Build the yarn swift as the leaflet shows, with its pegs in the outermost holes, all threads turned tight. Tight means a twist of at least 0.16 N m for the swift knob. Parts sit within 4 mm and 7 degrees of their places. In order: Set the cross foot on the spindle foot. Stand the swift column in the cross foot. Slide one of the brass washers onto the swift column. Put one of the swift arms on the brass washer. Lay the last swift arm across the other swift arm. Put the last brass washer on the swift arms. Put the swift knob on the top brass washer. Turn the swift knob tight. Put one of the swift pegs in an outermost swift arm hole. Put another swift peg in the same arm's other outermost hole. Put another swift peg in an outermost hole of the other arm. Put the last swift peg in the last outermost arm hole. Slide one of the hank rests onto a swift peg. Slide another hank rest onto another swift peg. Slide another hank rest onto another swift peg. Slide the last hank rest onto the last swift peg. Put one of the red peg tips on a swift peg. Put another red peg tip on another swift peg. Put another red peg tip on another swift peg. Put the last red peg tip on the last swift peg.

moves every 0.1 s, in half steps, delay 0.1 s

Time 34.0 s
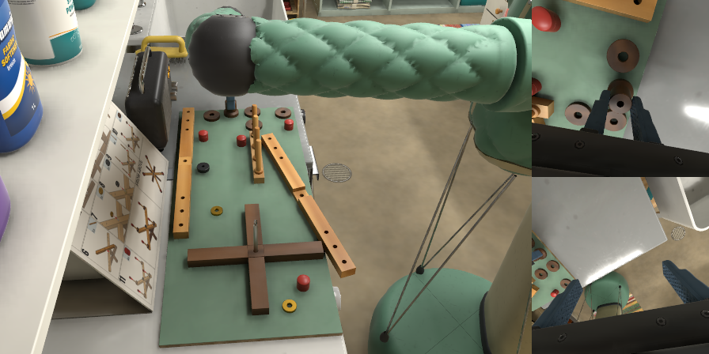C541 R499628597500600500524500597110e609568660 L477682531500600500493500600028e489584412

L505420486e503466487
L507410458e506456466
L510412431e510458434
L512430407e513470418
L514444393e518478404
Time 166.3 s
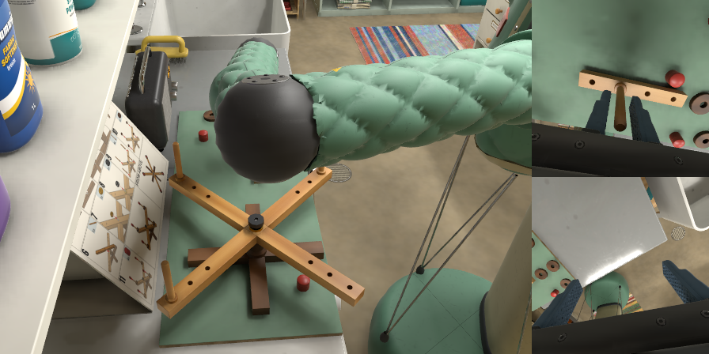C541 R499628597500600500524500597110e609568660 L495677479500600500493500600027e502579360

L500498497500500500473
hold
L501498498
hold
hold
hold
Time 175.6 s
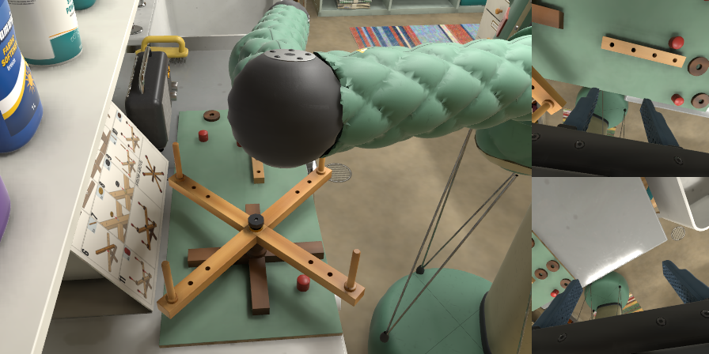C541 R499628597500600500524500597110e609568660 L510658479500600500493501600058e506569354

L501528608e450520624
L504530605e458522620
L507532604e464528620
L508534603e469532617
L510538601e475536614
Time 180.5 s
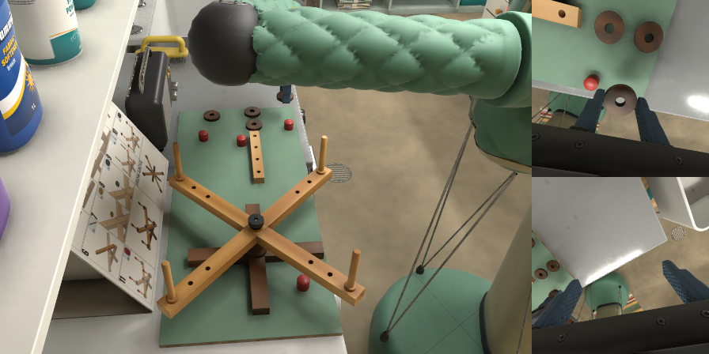C541 R499628597500600500524500597110e609568660 L513674528500600500493500600043e490577408

L518438407
L520444401
L519450400e525474405
L517452398
L519454397
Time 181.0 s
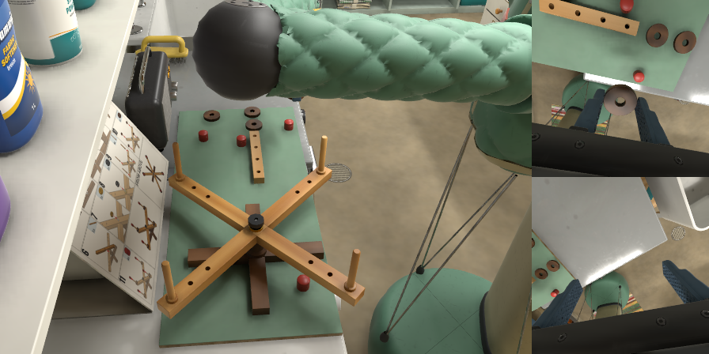C541 R499628597500600500525500597110e609568660 L518657503500600501493499600043e495568383

L521456397
L521458394e547486392
L520458392
L520462395
L520464395
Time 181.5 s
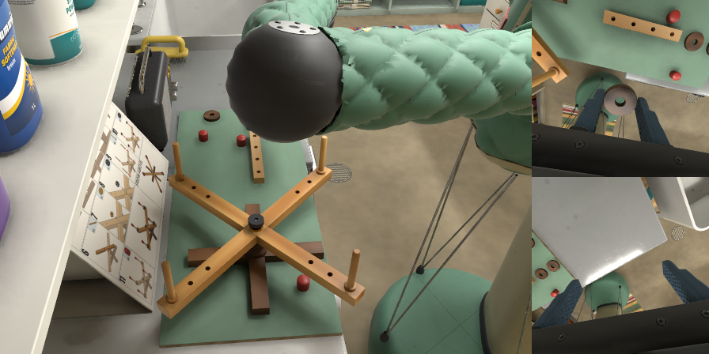C541 R499628597500600500524500597110e609568660 L523646476500600501493499600043e508563354

L519472400
L518480407e566514409
L515492420e559516427
L512502438
L508512464
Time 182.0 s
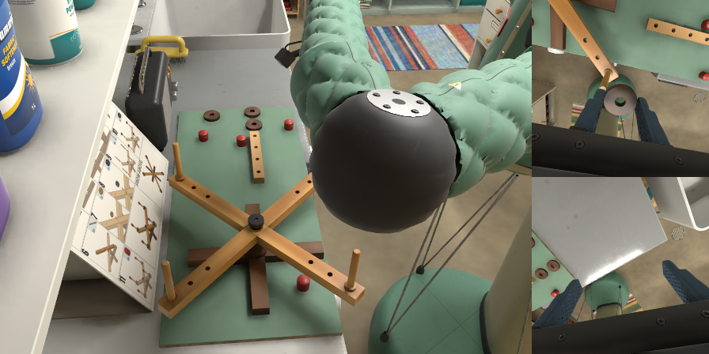C541 R499628597500600500525500597110e609568660 L528640452500600501493499600043e526565327

L505514486
L503510497
hold
hold
hold
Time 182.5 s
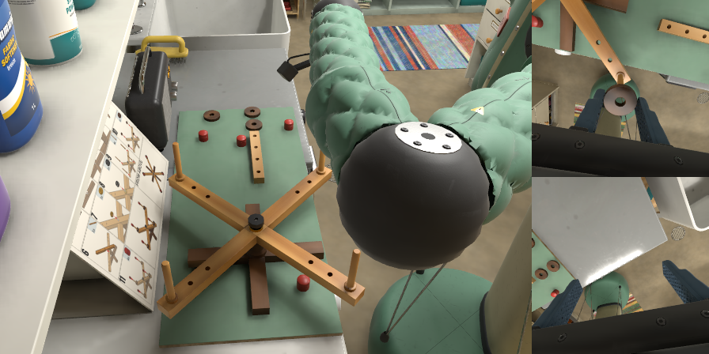C541 R499628597500600500524500597110e609568660 L528643447500600500493500600043e530569323

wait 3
L502498501
hold
L503498500
hold
hold
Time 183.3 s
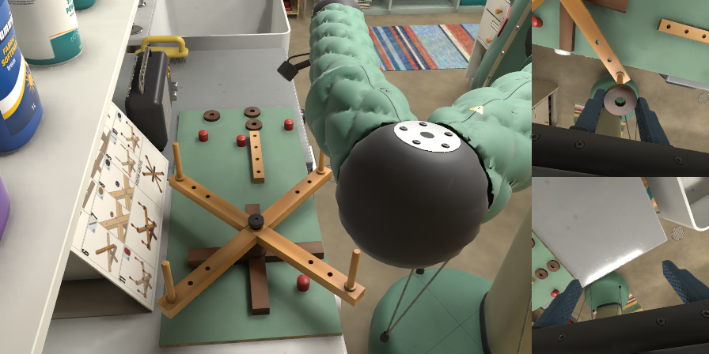C541 R499628597500600500524500597110e609568660 L529643447500600500493500600043e530569323

L503504500
L501510498
L501514498
L501516498
L503516500
L503514500
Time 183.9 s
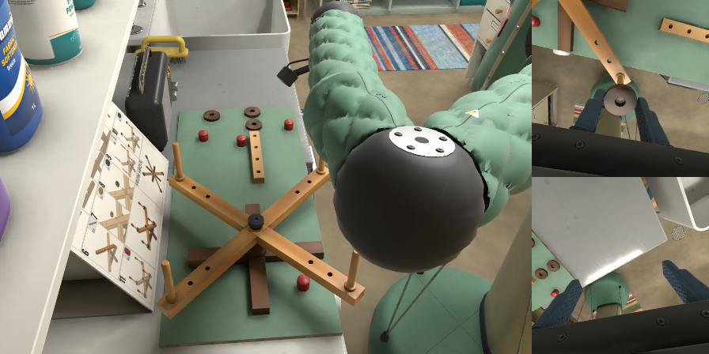C541 R499628597500600500524500597110e609568660 L528646447500600500493500600043e529570323

L503512500
L501510498
hold
hold
L503498500
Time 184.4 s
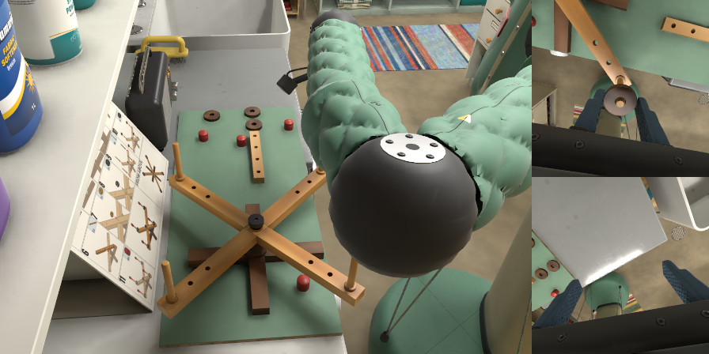C541 R499628597500600500524500597110e609568660 L528649447500600500493500600043e529572323

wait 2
L503506500
L503514500
L501518498
L501520498e492504506
L501522498
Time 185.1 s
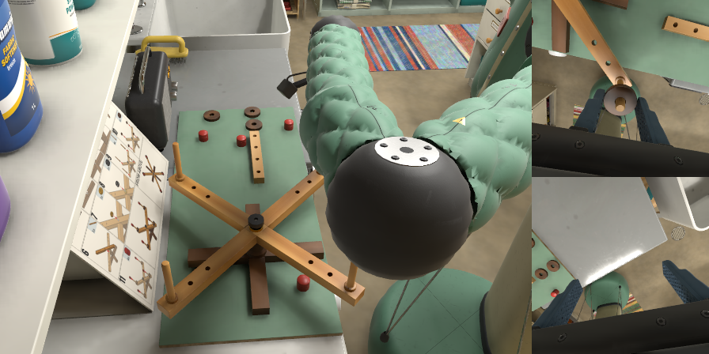C541 R499628597500600500524500597110e609568660 L528652447500600500493500600043e528573323

L503520500
L503518500
L503516500
L501514498
L501512498
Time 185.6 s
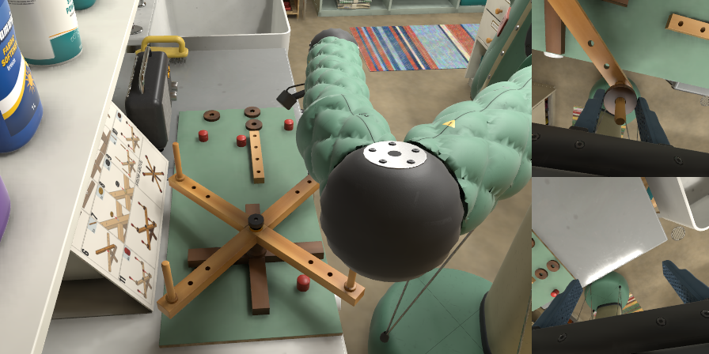C541 R499628597500600500524500597110e609568660 L529658447500600500493500600043e527575324

L501510498
L503510500
L503508500
L503508500
L501506498
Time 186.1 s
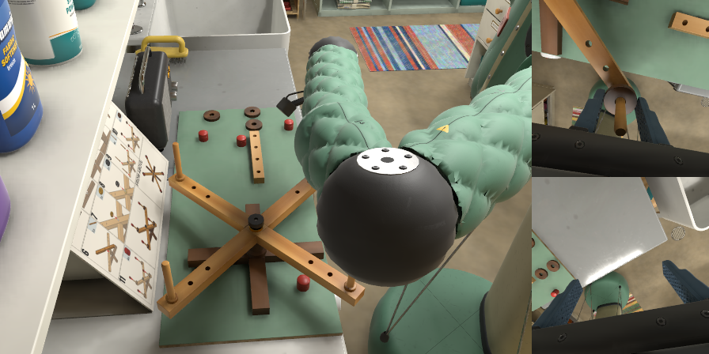C541 R499628597500600500524500597110e609568660 L529661447500600500493500600043e526577325

L501504498
L501504498
L503506500
L503506500
L501506498
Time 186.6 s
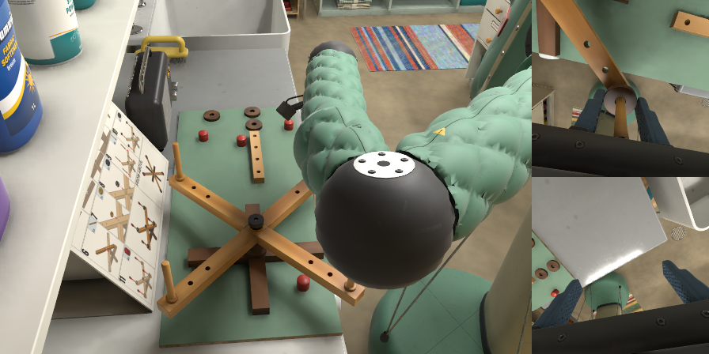C541 R499628597500600500524500597110e609568660 L528663447500600500493500600043e526578325

L501506498
L503506500
L503504500
L501504498
L501504498
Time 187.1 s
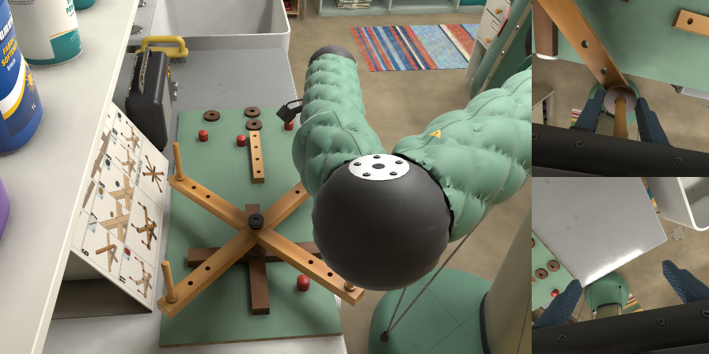C541 R499628597500600500524500597110e609568660 L529665447500600500493500600043e526579325

hold
L503500500
hold
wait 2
L501498498500500500513
hold
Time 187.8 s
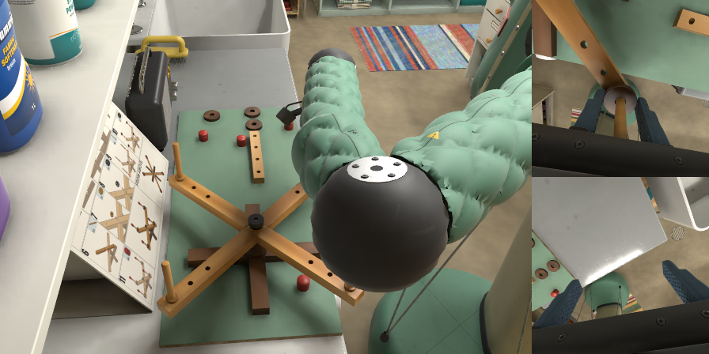C541 R499628597500600500524500597110e609568660 L528666447500600500493500600043e526579325

hold
hold
hold
hold
L503484500
L503468500e499482507
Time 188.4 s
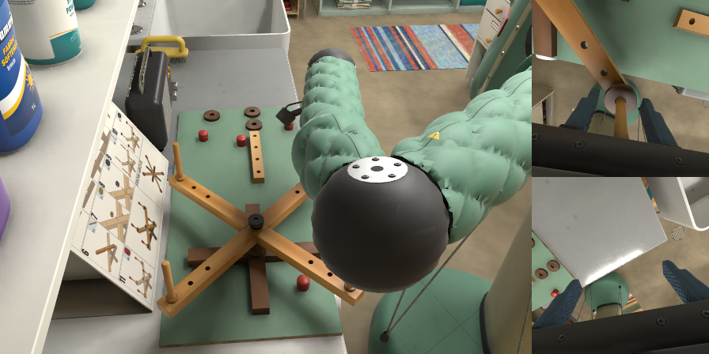C541 R499628597500600500524500597110e609568660 L528666447500600500493500600056e526580325

L502440501e504468498
L502416501e508462499
L499400507e506456505
L494404516e497458513
L480428544500494500500e469458545
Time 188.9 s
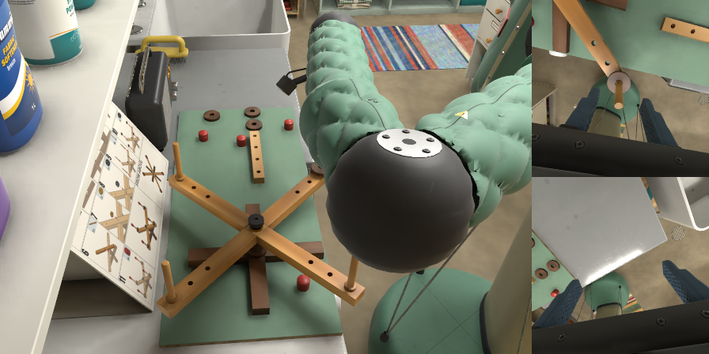C541 R499628597500600500524500597110e609568660 L528650448500600500493500600056e528571324

L468458570500488500500
L456492592500476500500
L453516602500466500503
L453532602500462500500e425496615
L457540598500462500500
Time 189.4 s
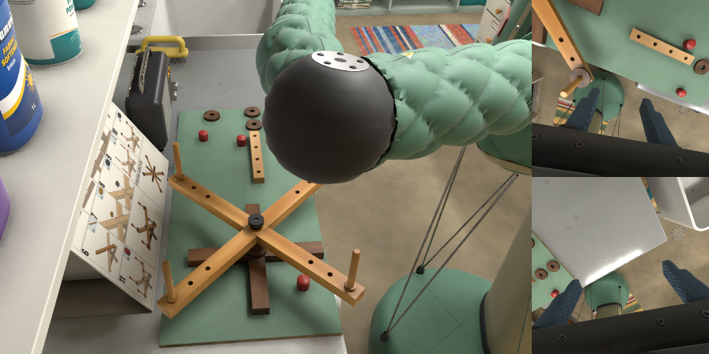C541 R498628597500600500524500597110e609568660 L518643468500600500474500597056e515563342

L457548595502460501500
L456552592502460501500
L455556591502460501500e450528608
L455558591502462501500
L456562589502464501500
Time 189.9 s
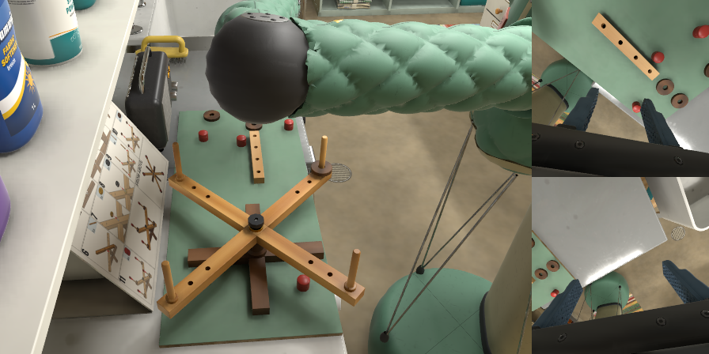C541 R499628597500600500524500597110e609568660 L507655491501600499445501583059e500566370

L460564585502468501500
L463568579502474501500e471548594
L466570569502482501500e477548584
L475566550e483548571
L484558531
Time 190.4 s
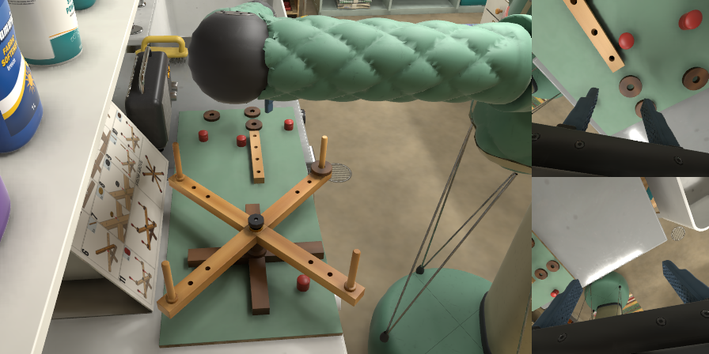C541 R499628597500600500524500597110e609567660 L495674515501600499425501566059e492575394

L491540513
L497528503502498501500
hold
L501502498
hold
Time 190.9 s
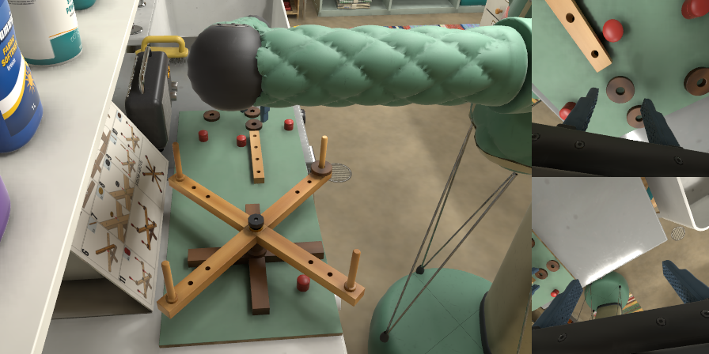C541 R499628597500600500524500597110e609567660 L493682518500600500424501565059e490582399

hold
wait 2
L504496495
L502496494
hold
hold
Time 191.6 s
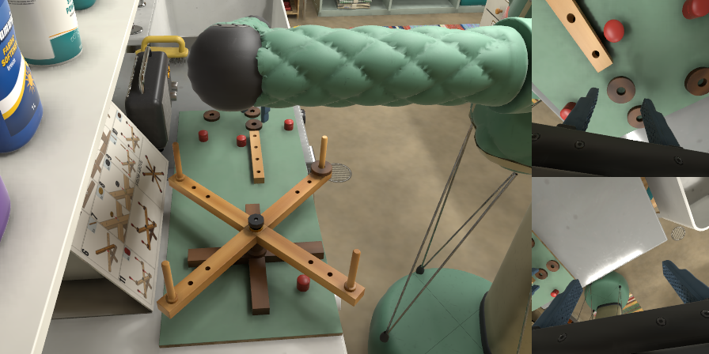C541 R499628597500600500524500597110e609568660 L493682517500600500424500565059e490582399

hold
L501506498
L501516498
L501526498
L501528498
L501522498
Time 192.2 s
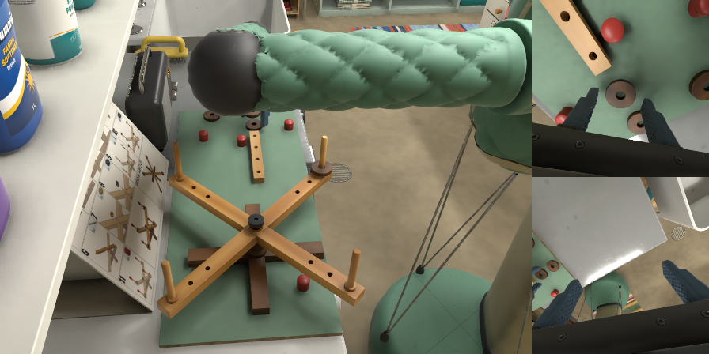C541 R499628597500600500524500597110e609568660 L493686518501600500424501565059e490584400

L503514497e498512514
L503506497
hold
hold
L500498497500500500479
hold
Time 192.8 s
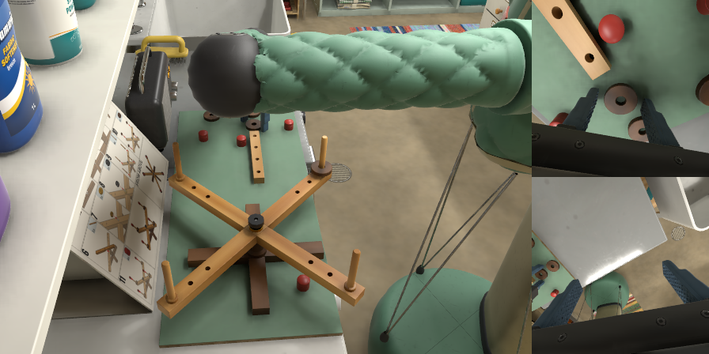C541 R499628597500600500524500597110e609567660 L493689518500600500424500565059e490586401

hold
hold
hold
L503496497
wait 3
L501486498
L501470498
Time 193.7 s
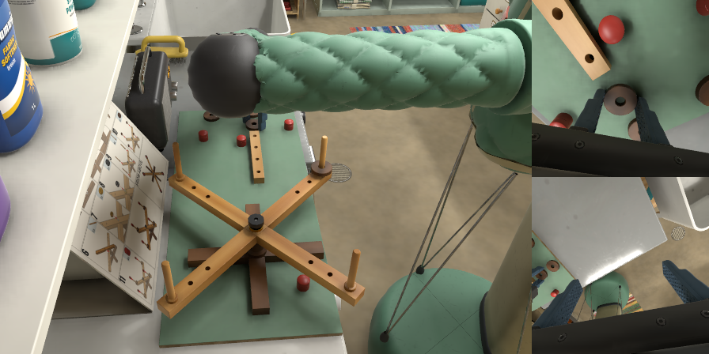C541 R499628597500600500524500597110e609567660 L493689517500600500424501565042e490586400

L501446493
L499426483
L493414459500502500500e510458455
L489416434500504500500e516456437
L483424413500504500500e521464418
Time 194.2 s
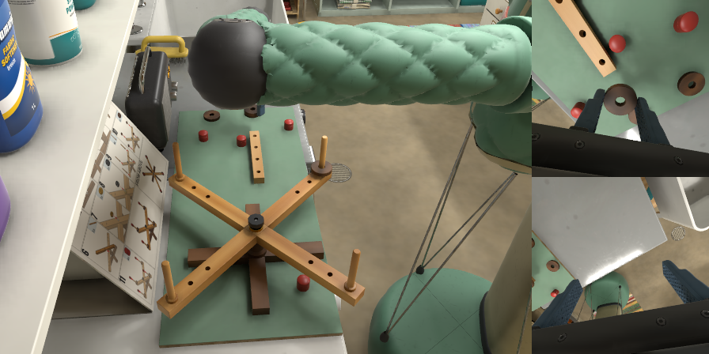C541 R499628597500600500524500597110e609568660 L492673512500600500425500566042e491578394

L480438405500506500500e525476408
L478448398500510500500e529484406
L480454398498514499500e531490413
L479458397498518499500e536492407
L477462395500520500500e541496408
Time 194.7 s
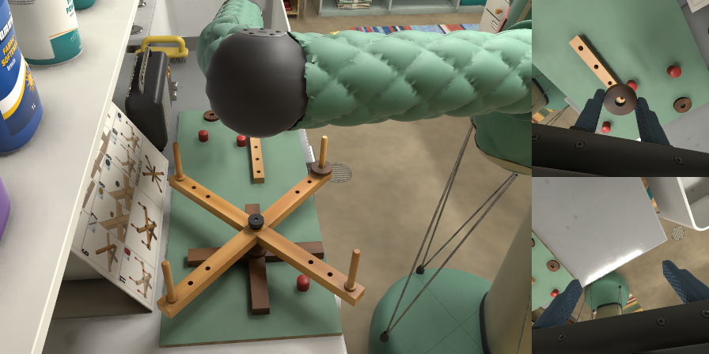C541 R499628597500600500525500597110e609568660 L487659487500600500431500573042e500570368

L477464392500520500500e544502411
L479468394499520502500e545504415
L479470391499520502500e550506416
L478470388498522499500e553508419
L477472390498520499500e553510424
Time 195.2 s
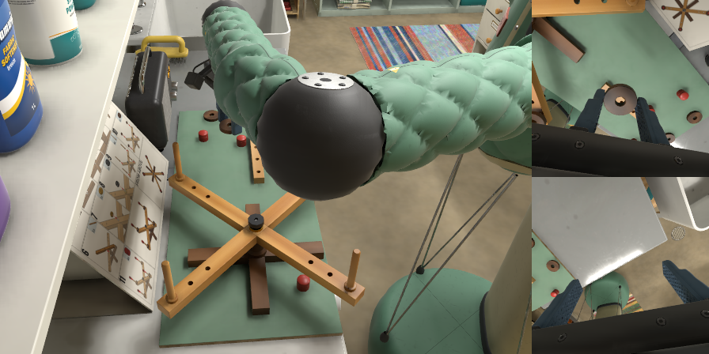C541 R499628597500600500524500597110e609568660 L481651459499600500446499584042e514569342

L476474391500520500500e555512428
L477476390500520500500e558516428
L477476392500522500500e555518437
L477476392497522500500e553512445
L479476391497522500500e555514447
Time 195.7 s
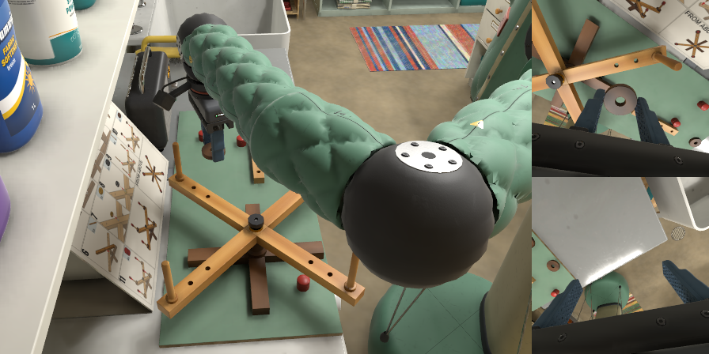C541 R499628597500600500524500597110e609568660 L475644431500600501463499593042e531572321

L479478391499520502500e555518450
L477478392500520500500e551516457
L476480388500520500500
L477480390500520500500
L477484390497518500500
